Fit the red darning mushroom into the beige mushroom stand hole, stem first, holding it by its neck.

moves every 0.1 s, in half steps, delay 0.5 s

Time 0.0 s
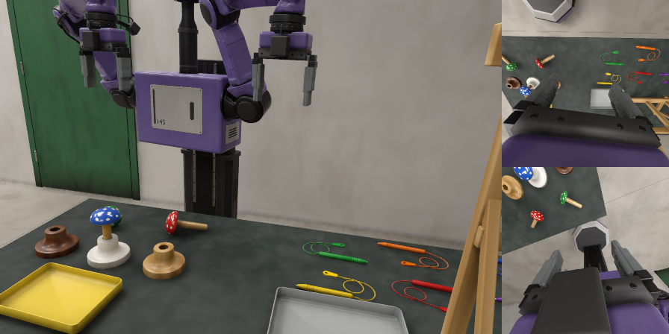C519 R414524455500600500407500537094e364479522 L516524422500600500593500463094e476471496

hold
L499500499500498500500
L494506497500494500500
L487514493500484500500e499500499
L478526488499472501500e499502499
L468538484500458503500e500502497
L457552479500446503500e497502494
L447564478500434503500e496504493
L435576475500422503500e494504492
L428584477500412506500e494506492
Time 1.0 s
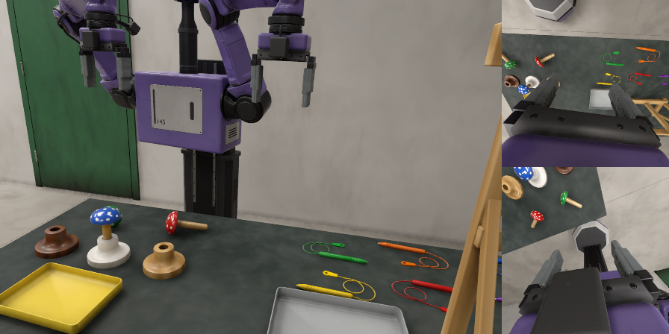C519 R414524455500600500407500537094e364479522 L515525422500600500594500467094e476471496

L420592480500402506500e494506492
L415596486503396506500e494506492
L411602493503390506500e493506490
L408602499503388506500e493506490
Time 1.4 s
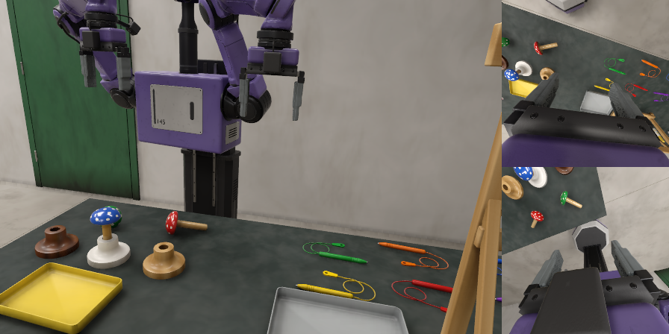C519 R414524455500600500407500537094e364479522 L509533419499600500600501495094e476471496

L407602506503388506500e493504493
L408598513504390504500e493504493
L412594519504394504500e494504495
L417588524504398504500e494506495
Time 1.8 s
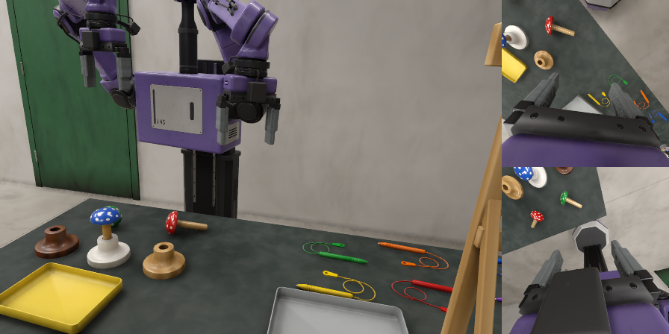C519 R414524455500600500407500537094e364479522 L497547416497600500590503543094e475472494

L423580527504406504500e496504496
L430570531504414504500e494504497
L440560529504424504500e497502497
L450550527502436504500e496502499
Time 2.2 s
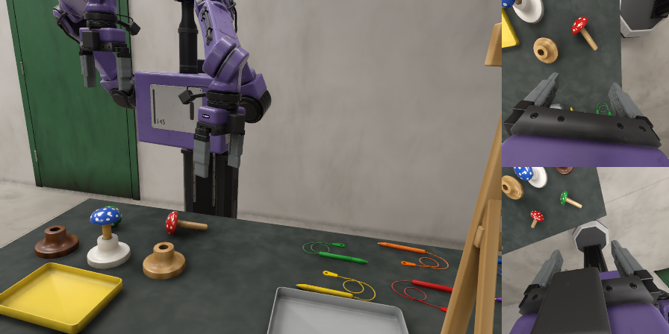C519 R414524455500600500407500537094e364479522 L483562416495600499551503586094e473473493

L460540523502448504500e499502499
L471528519501462501500e499500499
L481518512501476501500
hold
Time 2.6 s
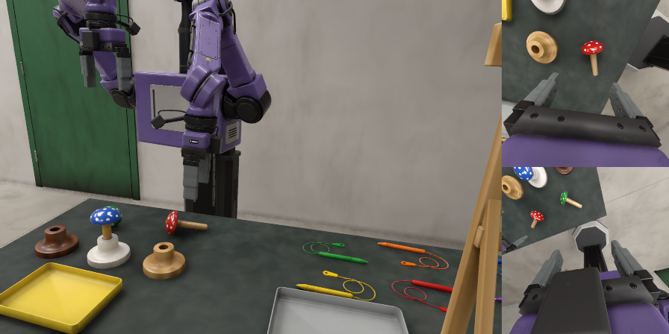C519 R413524455500600500407500537094e364479522 L472574420494600499504501600094e472474492

hold
hold
hold
L500512500500500500460e510500490
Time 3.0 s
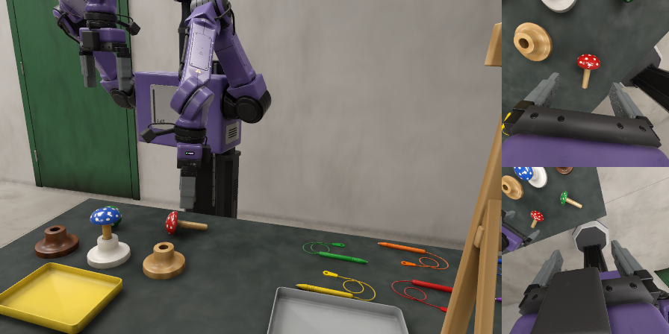C519 R413524455500600500407500537094e364479522 L466580424493600498479500598094e471475492

L500528500500500500460e518502478
L500548500500500500467e526506464
L500562500e525510452
L499570501e518516448
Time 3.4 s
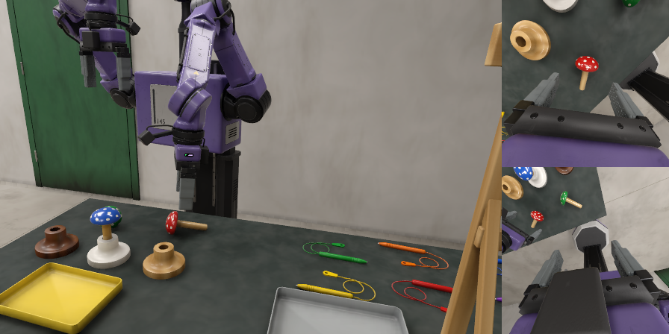C519 R414524455500600500407500537094e364479522 L465581424493600498474500596094e471475491

L499572501e508522450
L499564501e501524457
L500554500e497522465
L500540500e496516475
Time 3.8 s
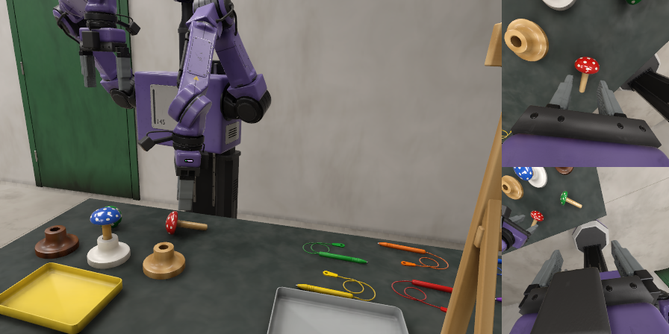C519 R413524455500600500407500537094e364479522 L465586424493600498474500596047e473475489

L500528500
hold
hold
hold
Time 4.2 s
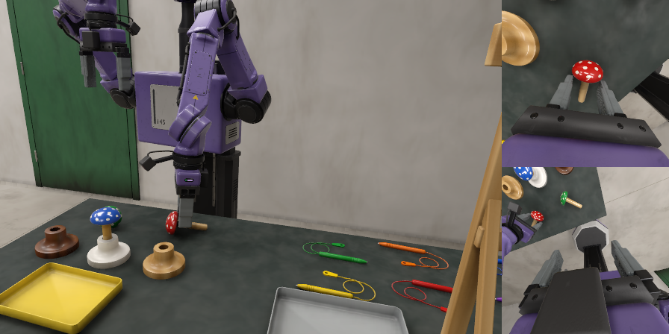C519 R413524455500600500407500537094e364479522 L464596424493600498474500597047e475478481

L500500500500500500460
L501500501500500500460
L500500500500500500460
L500500500500500500485
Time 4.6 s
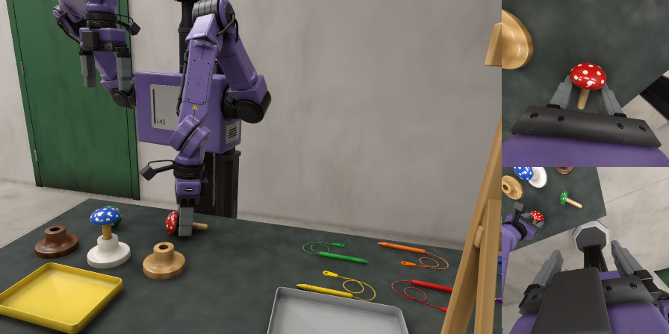C519 R414524455500600500407500537094e364479522 L464600424493600498474500597047e475480478

L500500500
hold
hold
L500480500
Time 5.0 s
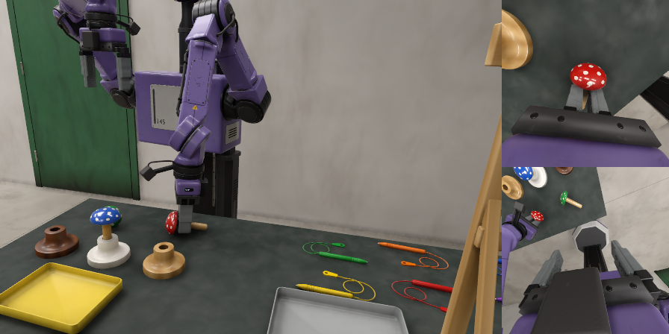C519 R413524455500600500407500537094e364479522 L464601424493600498474500597015e475480477

L500456500500500503500
L499428499502504510500
L496412496504508520500
L493414490505512532500
L491424481507514542500
L490440472507516548500
L490450464508518551500
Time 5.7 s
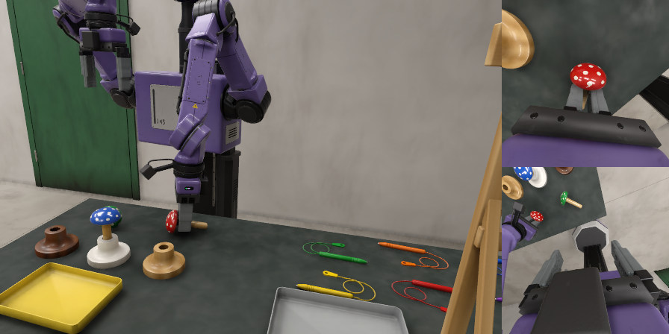C519 R413524455500600500407500537094e364479522 L464599424493600498474500596015e475479479

L490456458505518551500
L488462454503518552500
L490470449502516554500
L491476445502516554500
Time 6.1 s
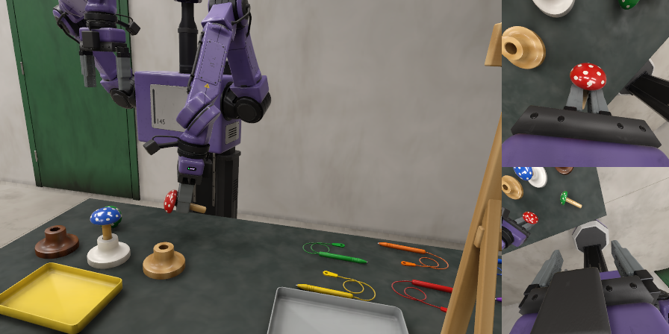C519 R413524455500600500407500537094e364479522 L463586423480598500479495598015e486474482

L492482441500514552500
L491486439499514554500
L494488439498512552500
L494488439496512554500
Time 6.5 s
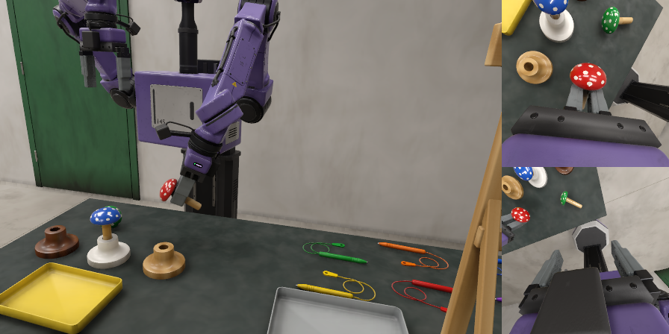C519 R414524455500600500407500537094e364479522 L462579417455589507490488599015e504476475

L495488441496510554500
L495490444495510555500
L497490448495508555500
L498492452493508554500
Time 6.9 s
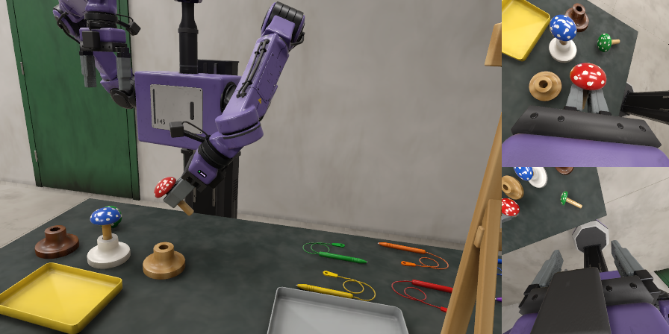C519 R414524455500600500407500537094e364479522 L460576409434574512502486599015e519485466

L498492458493506551500
L500496462495504547500
L500504470496504537500
L501510476495502528500
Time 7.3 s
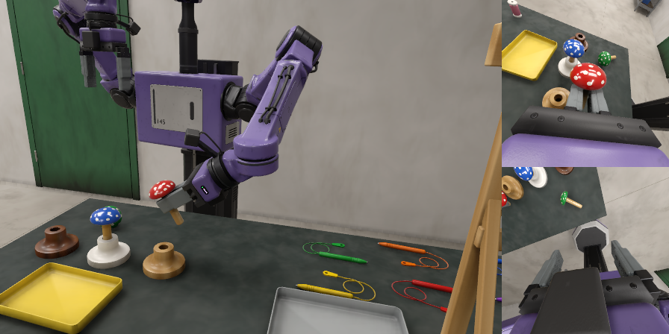C519 R414524455500600500407500537094e364479522 L459574400417553516512489599015e528499458

hold
L500506492499500510500
hold
hold
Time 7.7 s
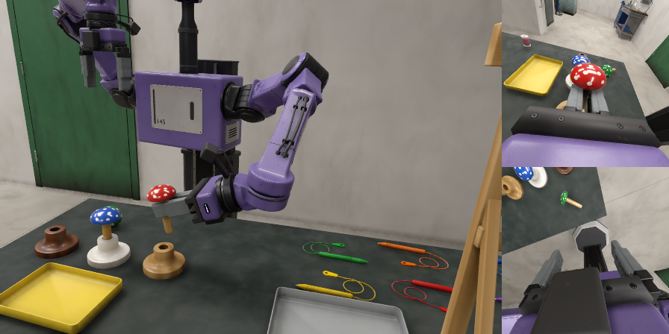C519 R414524455500600500407500537094e364479522 L458573393406530519519496598015e531514452

L499500501
hold
L499502501
L499506501
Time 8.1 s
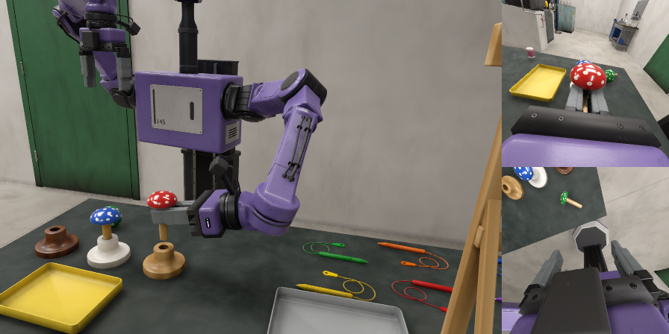C519 R414524455500600500407500537094e364479522 L459574390404518519520500598015e530522450

L499512501
L500518500
L500520500
L500522500
L500522500
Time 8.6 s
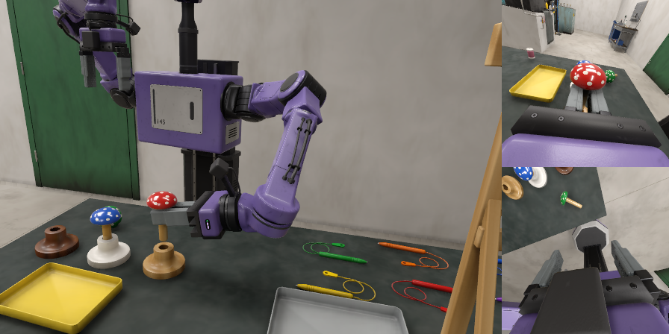C519 R414524455500600500407500537094e364479522 L459574390403518520520500598015e530522450

L500526500
L500530500
L500534500
L500534500
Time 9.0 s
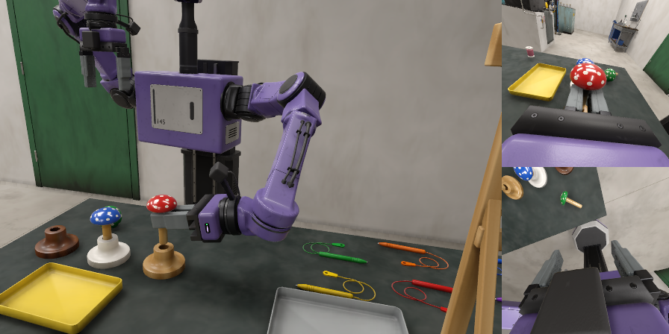C519 R414524455500600500407500537094e364479522 L458576390404518520520500598015e529523449

L499532501
L499526501
L500520500
L500514500
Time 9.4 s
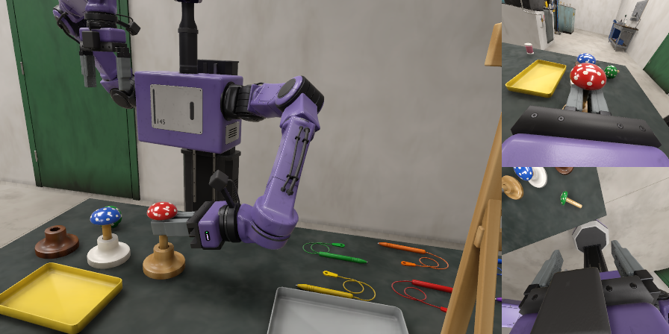C519 R414524455500600500407500537094e364479522 L458580390404518520520500598015e529526448

hold
hold
hold
hold
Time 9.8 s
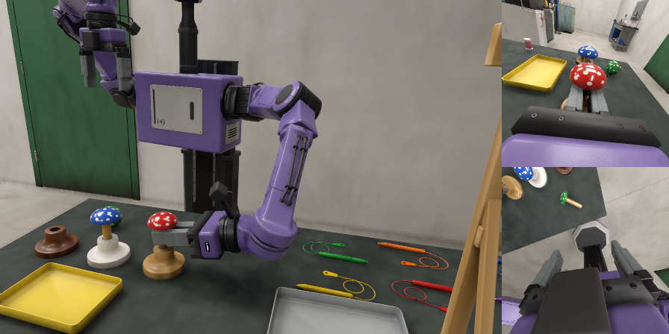C519 R414524455500600500407500537094e364479522 L458585390404517520520500598015e527529447

L500502500501500499532
hold
hold
hold
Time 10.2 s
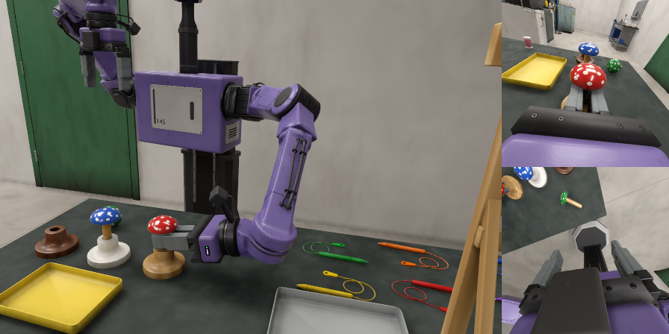C519 R414524455500600500407500537094e364479522 L458587390403517519520500598015e527530447

hold
L513498498
L530494495
L556488489
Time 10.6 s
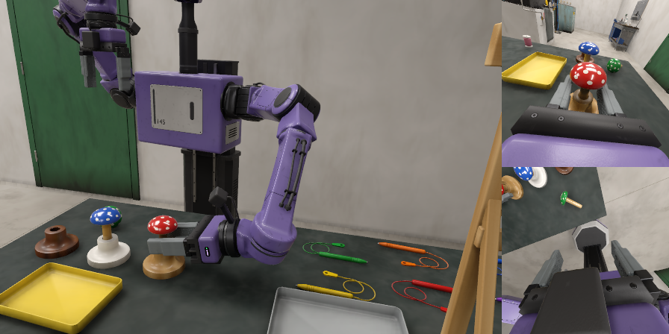C519 R414524455500600500407500537094e364479522 L458587390404518520520500598047e527530447

L577482484
L590468483
L590458483
L573452486
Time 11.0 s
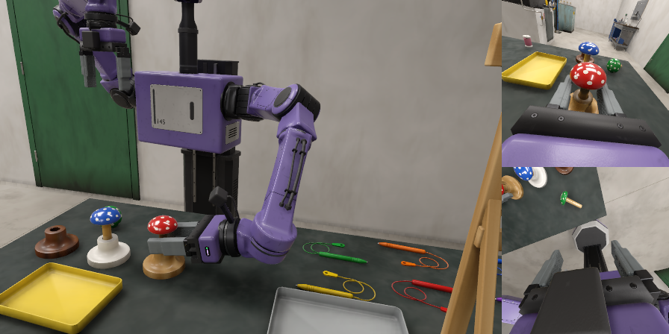C519 R413524455500600500407500537094e364479522 L459587390404518520520500598047e527530447

L553454490
L532466495
hold
hold
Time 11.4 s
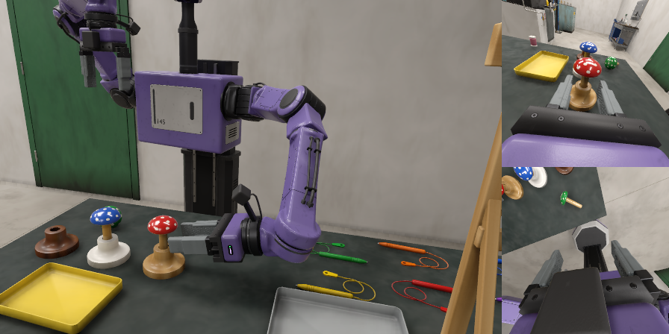C519 R414524455500600500407500537094e364479522 L468585388404518519520500598047e530531448

hold
hold
hold
L500500500
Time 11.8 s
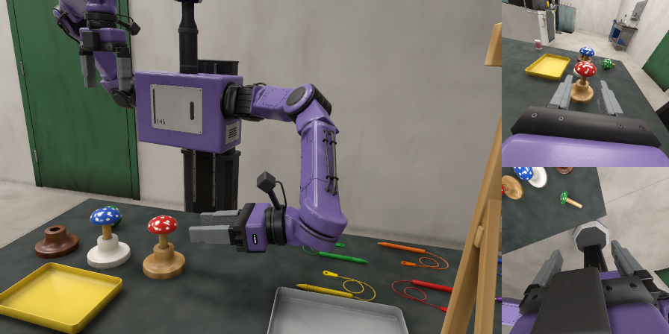C519 R414524455500600500407500537094e364479522 L478578386404518519520500598047e534530450

hold
hold
hold
hold
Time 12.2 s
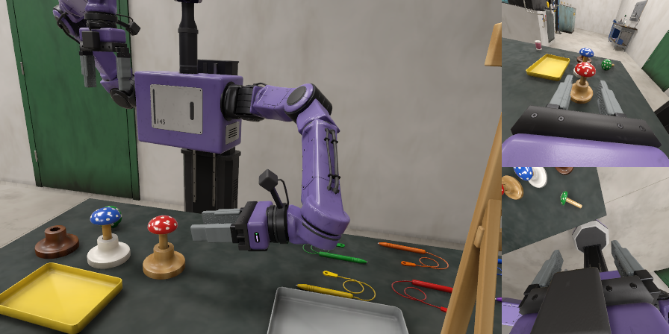C519 R414524455500600500407500537094e364479522 L479577386404518520520500598047e534530450

hold
hold
hold
hold
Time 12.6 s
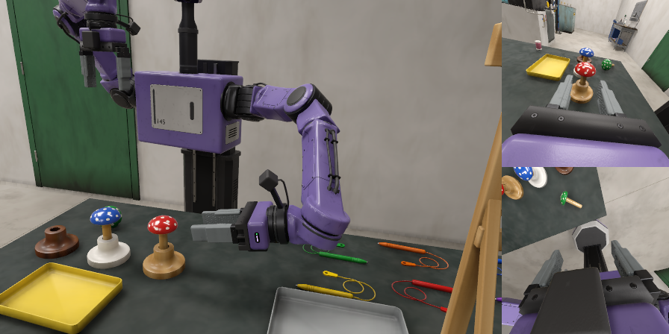C519 R414524455500600500407500537094e364479522 L479577386404518520520500598047e534530450

done
